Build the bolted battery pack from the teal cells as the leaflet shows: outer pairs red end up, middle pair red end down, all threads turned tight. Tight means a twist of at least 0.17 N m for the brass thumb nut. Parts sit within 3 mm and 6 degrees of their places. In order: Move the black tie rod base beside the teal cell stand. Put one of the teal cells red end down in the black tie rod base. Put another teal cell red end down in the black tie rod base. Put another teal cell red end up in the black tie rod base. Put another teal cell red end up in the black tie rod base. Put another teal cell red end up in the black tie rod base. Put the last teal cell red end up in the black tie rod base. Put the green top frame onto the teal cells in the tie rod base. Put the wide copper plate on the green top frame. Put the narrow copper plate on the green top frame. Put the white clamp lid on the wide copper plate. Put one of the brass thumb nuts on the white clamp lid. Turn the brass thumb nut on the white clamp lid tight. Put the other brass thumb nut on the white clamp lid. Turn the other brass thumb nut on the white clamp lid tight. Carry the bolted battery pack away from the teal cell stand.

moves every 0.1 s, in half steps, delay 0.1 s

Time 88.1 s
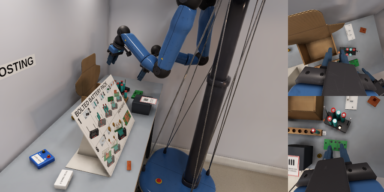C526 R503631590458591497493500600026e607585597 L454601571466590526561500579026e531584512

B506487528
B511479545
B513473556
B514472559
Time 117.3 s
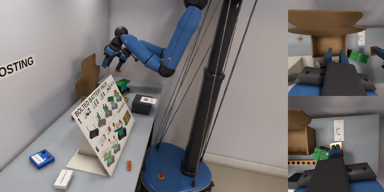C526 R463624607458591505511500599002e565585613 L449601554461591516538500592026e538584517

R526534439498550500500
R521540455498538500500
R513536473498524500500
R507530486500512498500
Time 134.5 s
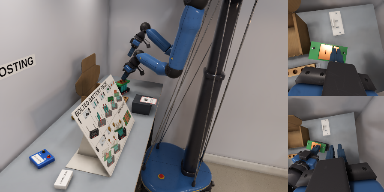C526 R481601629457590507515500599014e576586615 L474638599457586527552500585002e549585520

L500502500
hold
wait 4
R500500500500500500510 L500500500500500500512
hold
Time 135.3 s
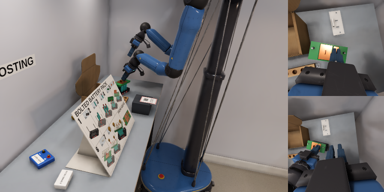C526 R481601629457590507515500599014e576586615 L474638599457586527552500585002e549585520

hold
hold
hold
hold
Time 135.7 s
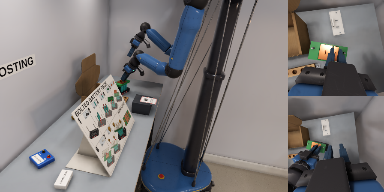C526 R481601629457590507515500599024e576586615 L474638599457586527552500585014e549585520

hold
L500496500
L500494500
L500490500
L500486500
L500484500
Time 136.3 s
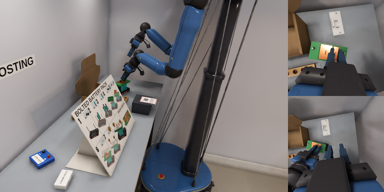C526 R481601629457590507515500599024e576586615 L474637599457586527552500585014e549585520

R500498498502498500500 L502484500
R498496498504492499500 L500484500
R493494495508482498500 L500484500
R486494493514472497500 L500484500
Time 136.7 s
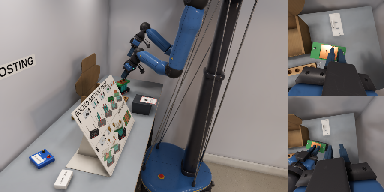C526 R481601629457590507512498599024e575586615 L474634599457586527552500585014e549585520

R482494492518460496500 L502482498
R477494488522450496500 L501482496
R475498487526446497500 L502482491
R475502487528444496500 L506478489498502498500
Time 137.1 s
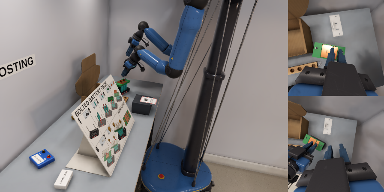C526 R477600627458590506483485597024e571586615 L475630598457586527552500585014e549585520

R475506487528442496500 L507478484
R475510487525442495500 L507478482500502498500
R475516487525444495500 L508480480500504498500
R474520485526444497500 L510482478
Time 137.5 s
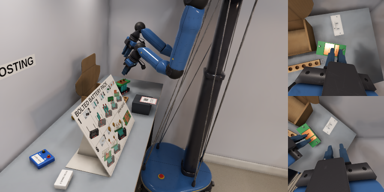C526 R471601624458590507444468576024e566586615 L476625595459587526553500585014e550585518

R477524486526444497500 L510482478500502498500
R475524487526442497500 L509482476498504498500
R475526487527442494500 L509484476498504498500
R475530487527444494500 L511486475500504498500
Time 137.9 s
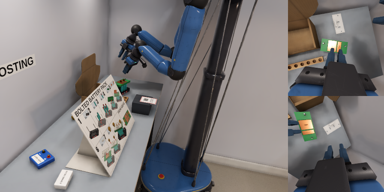C526 R465606621458590506417459538024e564585615 L478621590460588527556500583014e552586515

R475534487526444497500 L511488475500504498500
R475534487526442497500 L511490473498504498500
R477536486525442495500 L511490473
R477538486525444495500 L511490473498504498500
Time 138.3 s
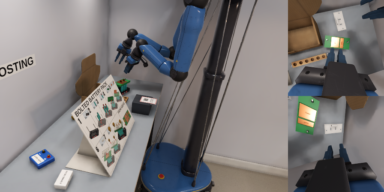C526 R460614618458591507409459491024e561585615 L480618585462589527558500581014e555586512

R475540487526444497500 L511492473
R475544487526442497500 L511494473498504498500
R475550487526442497500 L513496473498504498500
R475554487525444495500 L513498473500504498500
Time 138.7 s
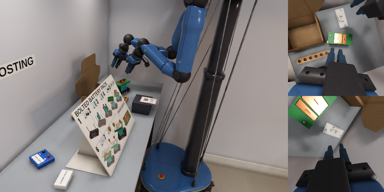C526 R454623615459591507422468446024e557584614 L483617579464589527560500580014e558586508

R475558489527444494500 L513502473500504498500
R477562486526444497500 L510506471498504498500
R479562486524446497500 L509508474498504498500
R480558490522452496500 L510508480500504498500
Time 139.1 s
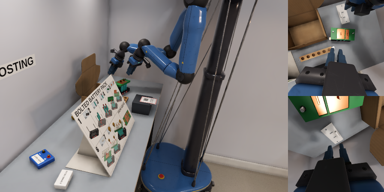C526 R449636612459591507452485413024e553583613 L486617572466590527563500578014e562586505

R484548493518464496500 L507506484
R491532494512476498500 L504504489
R495518497506486499500 L503502493498500500500
hold
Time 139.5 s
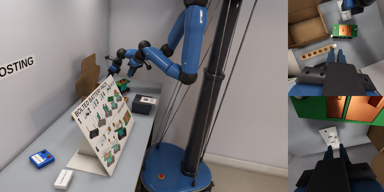C526 R445647610459591508479499402024e548581612 L487618569467590528564500577014e565586502

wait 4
L500500500
hold
hold
R498508498
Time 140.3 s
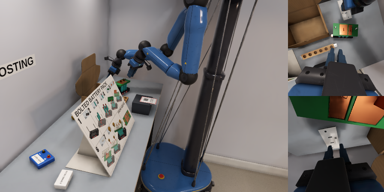C526 R445648610459591508481500402024e547581612 L487619568467591527564500577014e565586502

R494518499
R488528500
R484536501
R484536501
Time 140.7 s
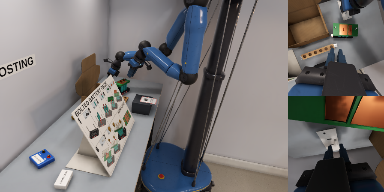C526 R443653610459591508481500402024e545580612 L487619568467591527564500577014e565586502

R488530502
R490520502
R494512501
hold
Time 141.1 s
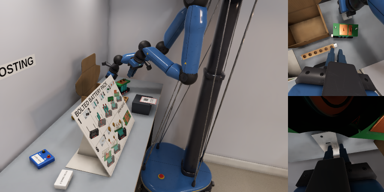C526 R440659611459591508481500402024e539578612 L487619568467591527564500577014e565586502

hold
R500500500
hold
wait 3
R500498500500498500476
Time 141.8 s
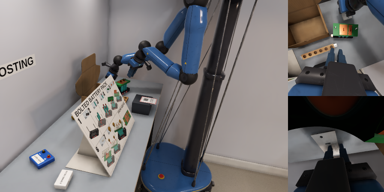C526 R440659611459591508481500402024e538577612 L487619568467591527564500577014e565586502

hold
hold
hold
hold
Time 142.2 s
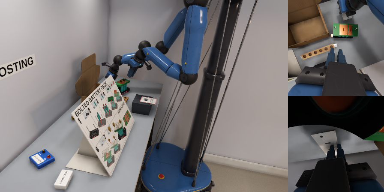C526 R440659611459591507482500402007e538577612 L487619568467591527564500577014e565586502

hold
R502494500
R502484500
R500466500498504500500
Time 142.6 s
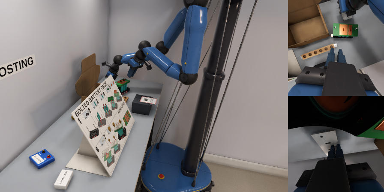C526 R440658611459591507482500402007e539577612 L487619568467591527564500577014e565586502

R502442500494510501500
R504424497490518502500
R505418497484530501500
R507426496476540503500
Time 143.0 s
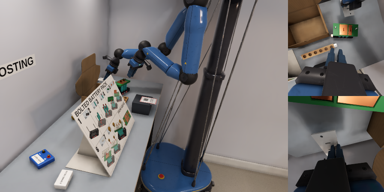C526 R441645610459591506471494404007e543579612 L487619568467591527564500577014e565586502

R509442496472548504500
R509456494470554502500
R509466494468556503500
R509474494467556501500
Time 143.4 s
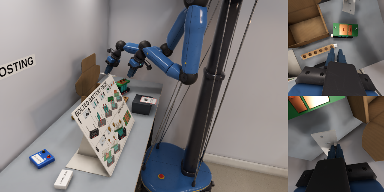C526 R443632609458591502439474425007e546581613 L487619568467591527564500577014e565586502

R509476494467556501500
R509476494467556499500
R511478494467556499500
R511480494469556498500
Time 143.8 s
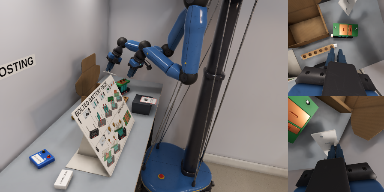C526 R445627608459591497415460466007e548581613 L487619568467591527564500577014e565586502

R509482496469556496500
R509484496468556494500
R511486494468556494500
R511486494468556494500
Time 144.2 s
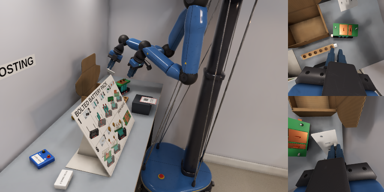C526 R447623607459591493409460514007e550582614 L487619568467591527564500577014e565586502

R511486494468556494500
R511488494468556492500
R511490494467556490500
R509490496469556490500
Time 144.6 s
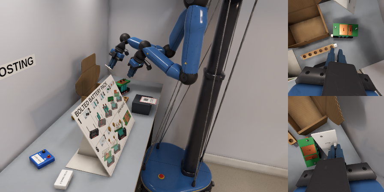C526 R449621605460591488424474559007e551582614 L487619568467591527564500577014e565586502

R511492496471556488500
R511492496471556488500
R511492494471558488500
R511492494471558488500
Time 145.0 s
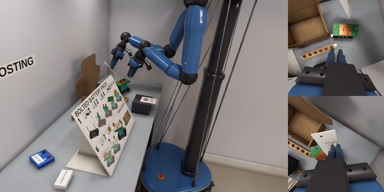C526 R452619605462591484455497589007e552583614 L487619568467591527564500577014e565586502

R511492494470556486500
R511494496470556486500
R511494496472556485500
R511496494472556483500
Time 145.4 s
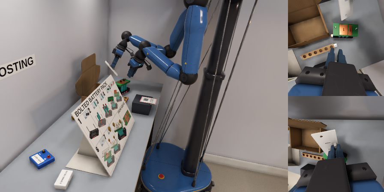C526 R454618603464591480498521598007e553583615 L487619568467591527564500577014e565586502

R511496494472556483500
R511496494474556483500
R511498496474556481500
R511498496474556481500
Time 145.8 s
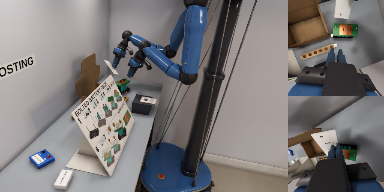C526 R456617602466591477536535586007e554583615 L487619568467591527564500577014e565586502

R511500496475556479500
R511502496475556479500
R511504496477558478500
R513506493477558478500
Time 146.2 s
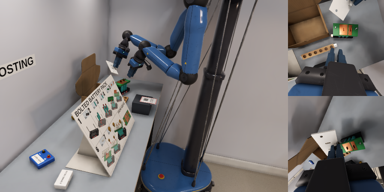C526 R459617601470591472577540550007e554583615 L487619568467591527564500577014e565586502

R513506493477556478500
R511508496479556476500
R511510496479556476500
R511514494479556476500
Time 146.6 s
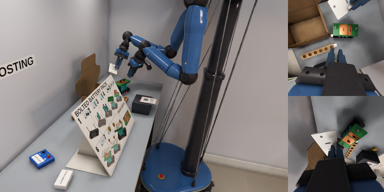C526 R462619600474592469595529506007e555583615 L487619568467591527564500577014e565586502

R511522496480556473500
R511532496483554475500
R509538496485548479500
R507538496488536484500
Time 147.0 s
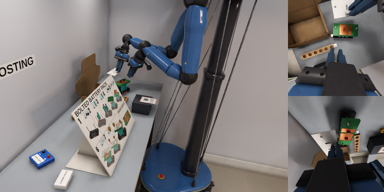C526 R464625599478591466593509463007e556583615 L487619568467591527564500577014e565586502

R505532497492524489500
R504522499497514495500
R502510500
hold
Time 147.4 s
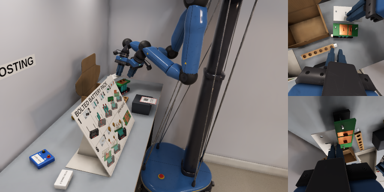C526 R465631598479591465586500448007e557584616 L487619568467591527564500577014e565586502

R500500500500500500500
hold
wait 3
R509498494
R520498488
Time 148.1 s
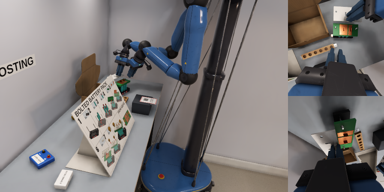C526 R465631598479591465586500448007e557584615 L487619568467591527564500577014e565586502

R534500479498500500500
R543502471
R543504471
R538506476
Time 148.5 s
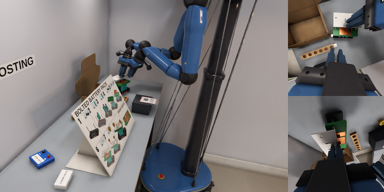C526 R472632594479591465585500448007e564585615 L487619568467591527564500577014e565586502

R523508485
R509506492498500500500
R504504497
hold
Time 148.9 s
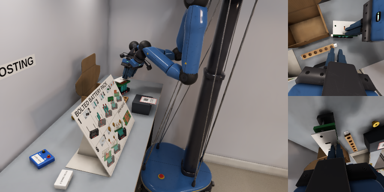C526 R477633590479591464586500448007e569586614 L488619568467591527564500577014e565586502

hold
hold
R500500500
R500504500
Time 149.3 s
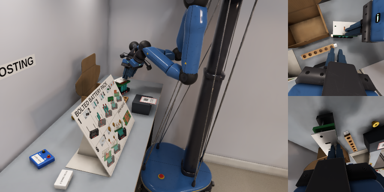C526 R477633590479591464585499448007e569586614 L487619568467591527564500577014e565586502

R498506500
R500508500
R500508500
R500510500
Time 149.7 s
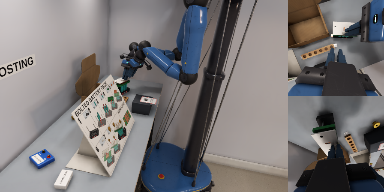C526 R477635590479591464585499448007e569586614 L487619568467591527564500577014e565586502

R500510500
R500510500
R500508500
R500508500
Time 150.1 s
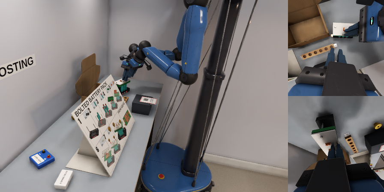C526 R477637590479591464586499448007e569586614 L487619568467591527564500577014e565586502

hold
hold
hold
R500504500500500500510 L500500500500500498526
R500504500500500500506
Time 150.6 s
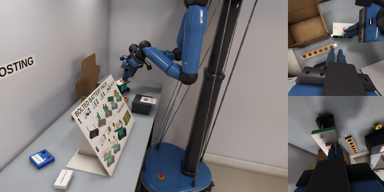C526 R477638590478591464586500448007e569586614 L488619568467591527564500577014e565586502

hold
L498500500
hold
hold
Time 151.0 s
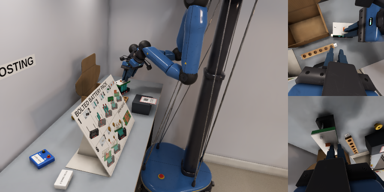C526 R477638590478591464586500448012e569586614 L488619568468591527564500577026e565586503

hold
hold
R500500500
R500494500 L502500500502496498500
R502484500 L508500498503490495500
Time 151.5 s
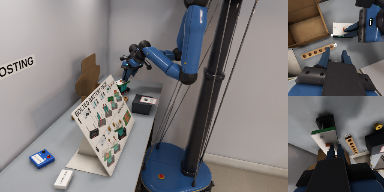C526 R477638590478591464586500448013e570586614 L487619568468591527564500577040e565586503

R503468504502496502500 L514500497504480491500
R504456507504490507500 L518500496503472485500
R509448514509480512500 L524502497504466481500
R512448520514470518500 L526504497506460480500
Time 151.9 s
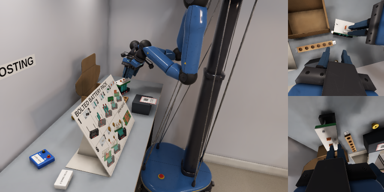C526 R478630592477591465588504453013e570586614 L491619568472593524550492586040e565586502

R516456527519460523500 L525508495504458481500
R521466532524454526500 L525510495504458479500
R521476534528452527500 L528514496504456479500
R521484534530450524500 L528516496502456481500
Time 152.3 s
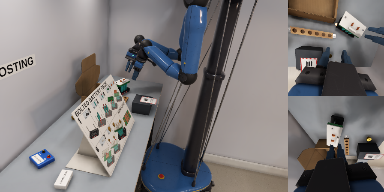C526 R481622597471591470595523479013e576586615 L496620567478595520522484596040e565586502

R521492534531450522500 L525518495501456484500
R520500537531450522500 L525518495499456484500
R522508536533450520500 L527520494499454484500
R522512536534450517500 L525522495499454484500
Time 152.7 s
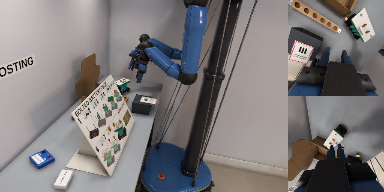C526 R486620606463591480587541528013e584586614 L502625566486598514482483597040e565586502

R522514536536450515500 L525524495497456484500
R522520536537450511500 L526524497495456487500
R522526536539450508500 L527528494496454489500
R524534536539450508500 L525532495496454489500
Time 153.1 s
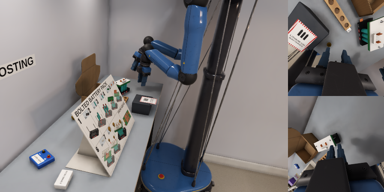C526 R491624614460591490564536568013e592585614 L508630565492599508449489585040e564586501

R524542536538450504500 L525538495494456489500
R524550536537450502500 L523544495494460491500
R521552532535456501500 L518550496494468493500
R518550527531462500500 L514550497497476495500
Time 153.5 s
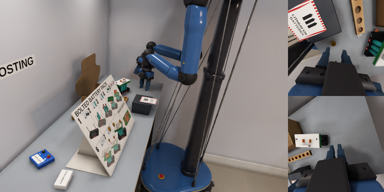C526 R496634622458591501532514594013e599584612 L513640564498600502424497565040e564586501

R514538519522472499500 L508540498497484496500
R508524511514484499500 L504528499498492498500
R503512505506492499500 L502512500
hold
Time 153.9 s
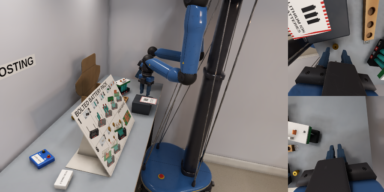C526 R498641626458590506514500599013e602583611 L515648564500600499418501557040e564586501

L500500500
hold
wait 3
L500506500
L502516502
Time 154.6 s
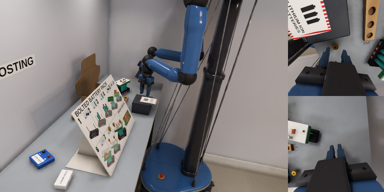C526 R498641626458590506514500599013e602583611 L515648564500600500418500557040e564586501

L504528501
L502536500
L502536500
L502530500
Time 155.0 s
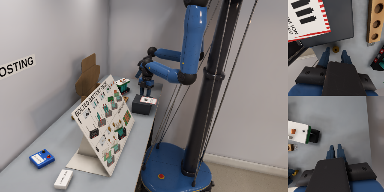C526 R498641626458590506514500599013e602583611 L515654564500600499418501557040e564586501

L500520500
L500512500
L500506500
hold
